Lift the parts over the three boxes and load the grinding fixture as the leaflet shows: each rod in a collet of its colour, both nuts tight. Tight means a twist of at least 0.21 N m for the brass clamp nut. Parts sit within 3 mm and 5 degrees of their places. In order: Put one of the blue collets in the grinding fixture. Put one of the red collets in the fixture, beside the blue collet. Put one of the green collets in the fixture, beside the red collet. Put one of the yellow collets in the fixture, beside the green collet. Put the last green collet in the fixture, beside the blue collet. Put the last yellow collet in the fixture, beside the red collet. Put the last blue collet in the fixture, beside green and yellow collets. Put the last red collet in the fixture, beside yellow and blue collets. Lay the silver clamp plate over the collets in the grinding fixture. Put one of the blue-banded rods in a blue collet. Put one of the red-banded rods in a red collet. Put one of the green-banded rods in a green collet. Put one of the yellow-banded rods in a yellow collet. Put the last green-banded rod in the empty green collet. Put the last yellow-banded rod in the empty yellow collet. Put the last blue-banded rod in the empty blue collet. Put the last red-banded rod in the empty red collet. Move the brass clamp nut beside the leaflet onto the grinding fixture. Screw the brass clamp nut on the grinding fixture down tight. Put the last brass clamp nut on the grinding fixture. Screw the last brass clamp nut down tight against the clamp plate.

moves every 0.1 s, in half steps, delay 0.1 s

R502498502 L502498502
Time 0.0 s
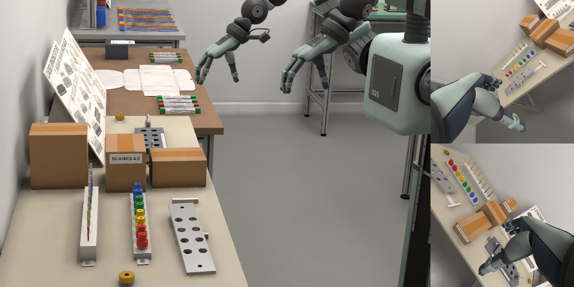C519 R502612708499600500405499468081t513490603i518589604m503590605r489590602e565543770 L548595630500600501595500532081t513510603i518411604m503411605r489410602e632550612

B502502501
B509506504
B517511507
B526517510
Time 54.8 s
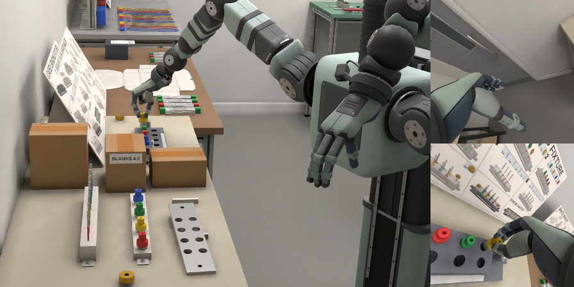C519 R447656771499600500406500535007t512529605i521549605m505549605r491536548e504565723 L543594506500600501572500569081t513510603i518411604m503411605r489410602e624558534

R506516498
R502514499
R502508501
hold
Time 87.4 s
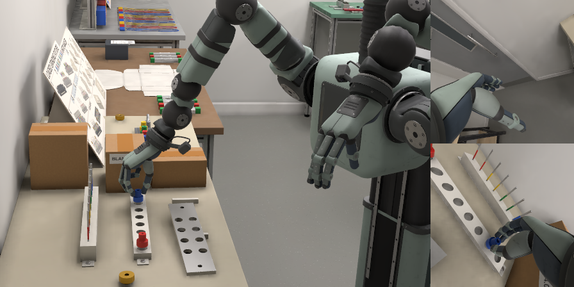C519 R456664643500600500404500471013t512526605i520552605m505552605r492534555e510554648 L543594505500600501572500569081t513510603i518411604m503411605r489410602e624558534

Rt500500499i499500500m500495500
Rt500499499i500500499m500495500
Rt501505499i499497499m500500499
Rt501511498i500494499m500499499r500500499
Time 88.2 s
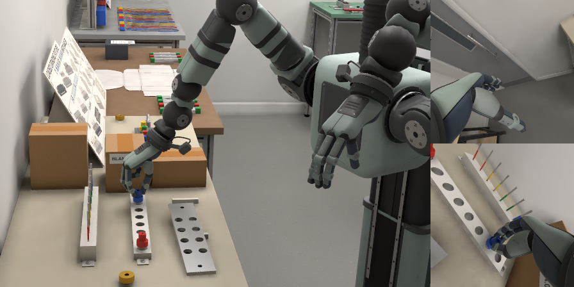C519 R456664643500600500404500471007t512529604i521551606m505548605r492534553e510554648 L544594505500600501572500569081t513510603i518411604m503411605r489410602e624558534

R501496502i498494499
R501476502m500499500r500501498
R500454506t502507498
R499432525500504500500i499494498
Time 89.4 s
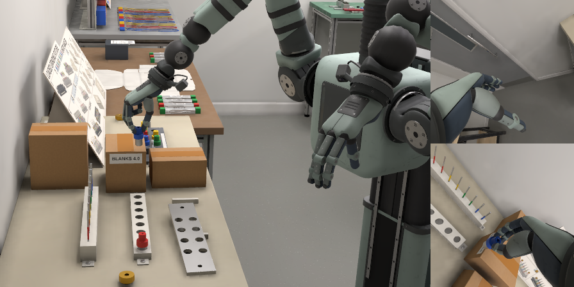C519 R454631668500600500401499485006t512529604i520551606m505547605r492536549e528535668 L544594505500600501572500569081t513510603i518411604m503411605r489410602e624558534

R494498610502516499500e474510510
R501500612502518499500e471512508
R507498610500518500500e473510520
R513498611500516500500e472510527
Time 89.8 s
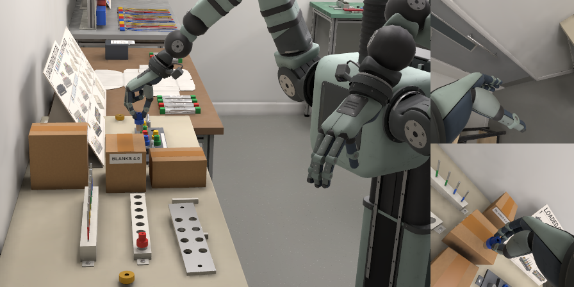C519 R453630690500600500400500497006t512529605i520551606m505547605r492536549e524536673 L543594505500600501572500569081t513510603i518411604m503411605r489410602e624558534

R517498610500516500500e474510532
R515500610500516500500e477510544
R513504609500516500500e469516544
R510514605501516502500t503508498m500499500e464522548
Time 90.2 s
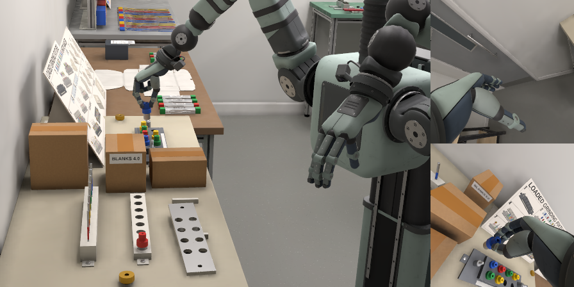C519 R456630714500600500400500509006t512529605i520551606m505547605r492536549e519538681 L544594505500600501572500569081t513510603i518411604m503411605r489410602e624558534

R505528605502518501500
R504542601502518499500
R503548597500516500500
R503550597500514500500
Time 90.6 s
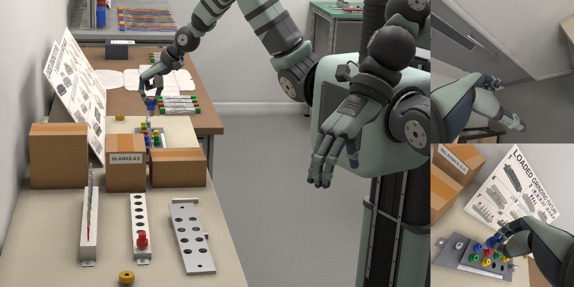C519 R456635734500600500402500520007t512529605i520551606m505547605r492536549e511543693 L543594505500600501572500569081t513510603i518411604m503411605r489410602e624558534

R504552594501514502500
R504552580501514502500
R504550565500512500500
R503546539
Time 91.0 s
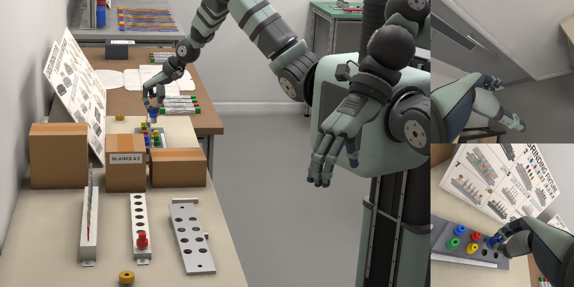C519 R457648756500600500405500532007t513529605i520551606m505547605r492536549e506552709 L543594506500600501572500569081t513510603i518411604m503411605r489410602e624558534

R503540516
R503522503
R502506499
hold
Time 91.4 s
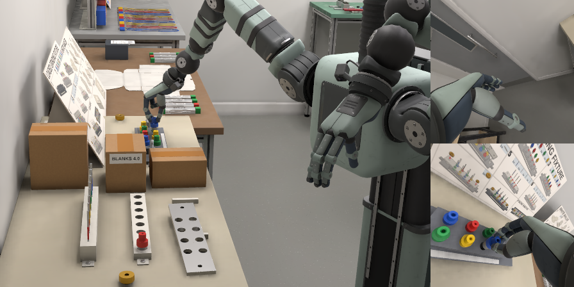C519 R457656761500600500406500534007t513529605i520551606m505547605r492536549e504559715 L543594506500600501572500569081t513510603i518411604m503411605r489410602e624558534

hold
Rm500501500
hold
R503498497
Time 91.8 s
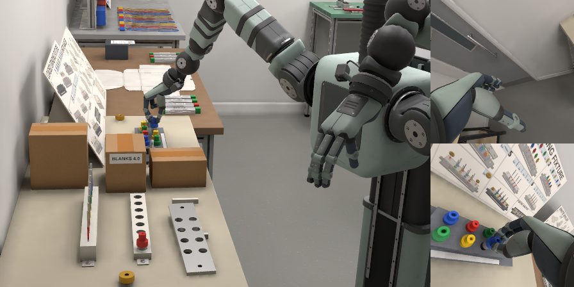C519 R457656761500600500406500534007t513529605i520551606m505547605r492536549e504559715 L543594505500600501572500569081t513510603i518411604m503411605r489410602e624558534

R505496496
hold
hold
R502498499
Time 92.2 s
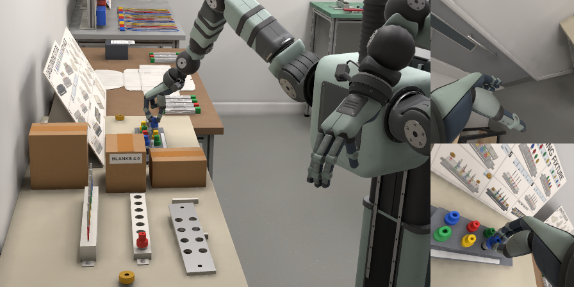C519 R457656761500600500406500534007t513530605i520551606m505548605r492536549e504558715 L543594505500600501572500569081t513510603i518411604m503411605r489410602e624558534

hold
R502502501
R502510501
R501516502
R501516502t501507498m500499500
R502510501
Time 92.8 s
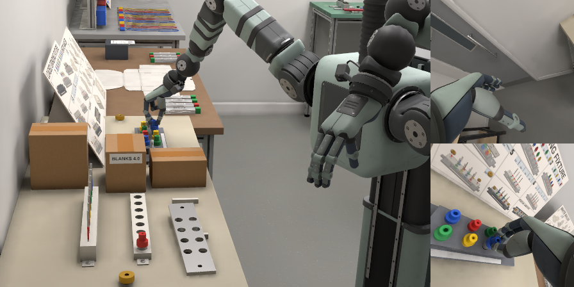C519 R457659761500600500406500534007t513530605i520551606m505548605r492536549e503560716 L543594505500600501572500569081t513510603i518411604m503411605r489410602e624558534

R502504499
hold
hold
R504506499
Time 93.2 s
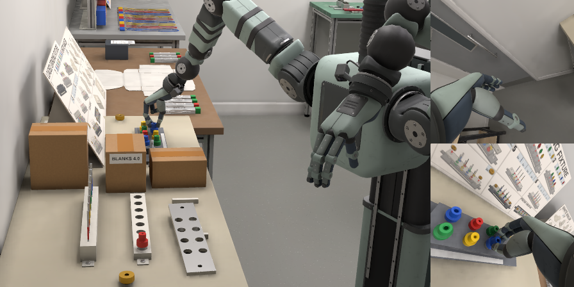C519 R457660761500600500406500534007t512530605i520551606m505547605r492536549e503561717 L543594506500600501572500569081t513510603i518411604m503411605r489410602e624558534

R504514499
R502512501
hold
R502500499
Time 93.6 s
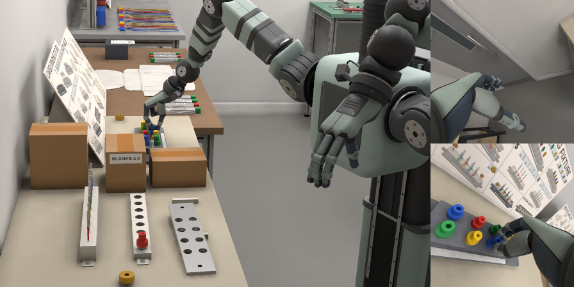C519 R457663761500600500406500534007t512529605i520550606m505547605r492536549e503562717 L543594506500600501572500569081t513510603i518411604m503411605r489410602e624558534

hold
Rt502506499i499495499
Rt501502500i500498500
Rt500499500i500501500m500501500
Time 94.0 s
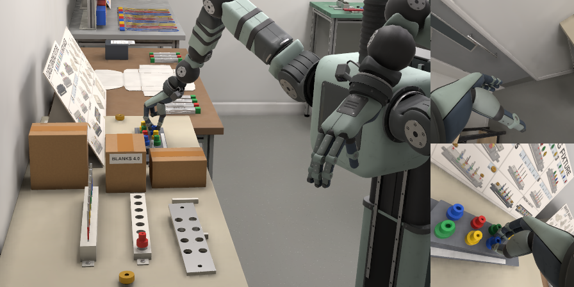C519 R457663761500600500406500534007t512529605i520550606m505547605r492536549e502562718 L543594505500600501572500569081t513510603i518411604m503411605r489410602e624558534

hold
Ri500501499m500502500
Rt500499500i500501500m500502500
Rt500497500i500504500m500504500
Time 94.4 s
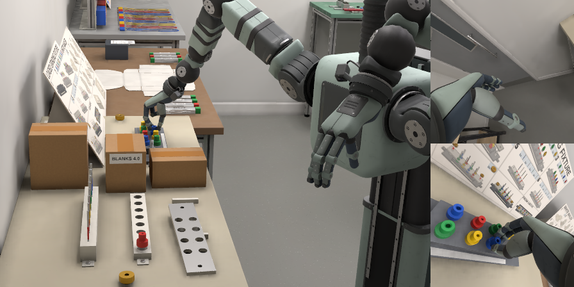C519 R457663761500600500406500534009t511528605i520551606m505548605r492536549e502562718 L543594505500600501572500569081t513510603i518411604m503411605r489410602e624558534

Rt501493499i500507500m500507500r500499502
Rt501492499i500510499m500509500r500499504
Rt501495499i499510499r500499505
Ri499509499r500499504
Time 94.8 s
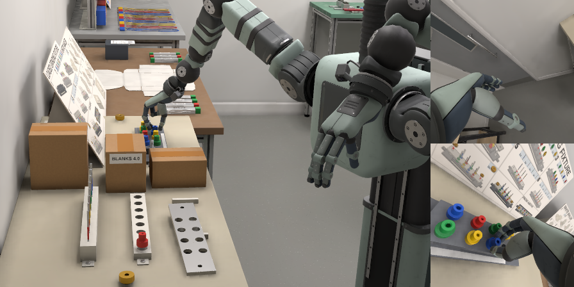C519 R457663761500600500406500534020t512522604i520555605m505555605r492535550e502562718 L544594505500600501572500569081t513510603i518411604m503411605r489410602e624558534

Ri500507500r500499503
Rr500500502
hold
Ri501504501
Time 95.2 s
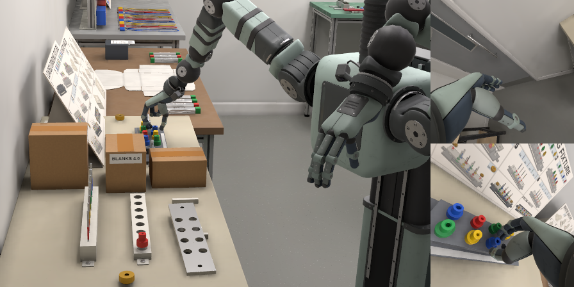C519 R457663761500600500406500534027t512520604i519560604m505559605r492534555e503562718 L544594505500600501572500569081t513510603i518411604m503411605r489410602e624558534

hold
R499496498t500500501i502504502
R498480494i502503502
R498462486
R498456457500494500500i501501500
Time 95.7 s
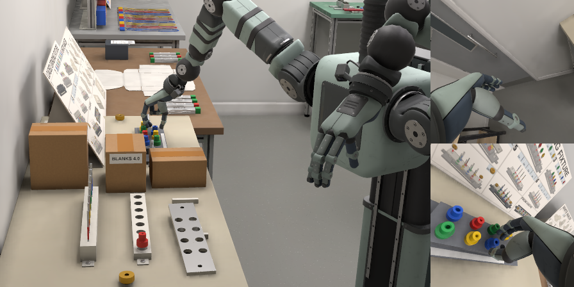C519 R457660760500600500406500534028t512520605i520562606m505559605r492534555e503561717 L543594506500600500572500569081t513510603i518411604m503411605r489410602e624558534

R499460425500488500500i501500500
R500464406500486500500i500497499
R501464402500486500500i499496499
R500464400500484500500
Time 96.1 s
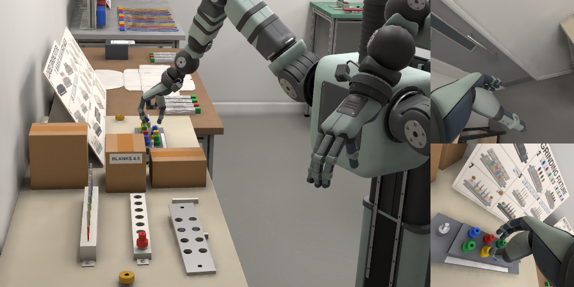C519 R456652744500600500404500527027t512520605i521561606m505559605r492534555e504553706 L543594505500600501572500569081t513510603i518411604m503411605r489410602e624558534

R498464401500484500500
R498464401498484501500
R498464401498484501500
R498466401500484500500
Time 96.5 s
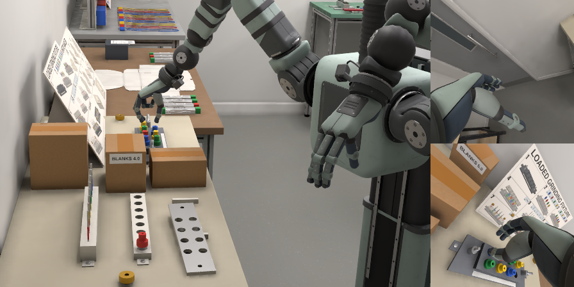C519 R456645723500600500401500515026t512520605i520559605m505559605r492534555e508545691 L543594505500600501572500569081t513510603i518411604m503411605r489410602e624558534

R495472402500484500500
R490484401499486498500
R488494399498486499500
R490498395498486501500
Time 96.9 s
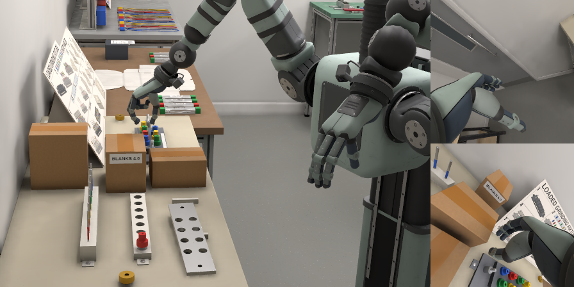C519 R454640701500600500400500504026t512520605i520559605m505559605r492534555e513541676 L544594505500600501572500569081t513510603i518411604m503411605r489410602e624558534

R495500395500486500500
R502500398500486500500
R506498396498484501500
R512498397498486501500
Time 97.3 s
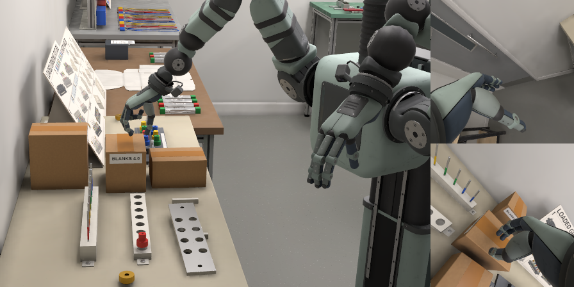C519 R453640678500600500400500493026t512520605i520559605m505559605r492534555e518542661 L544594505500600501572500569081t513510603i518411604m503411605r489410602e624558534

R517500399500486500500
R517506401500486500500e532498472
R516510404498484501500e520488503
R514512404498484501500e508490512
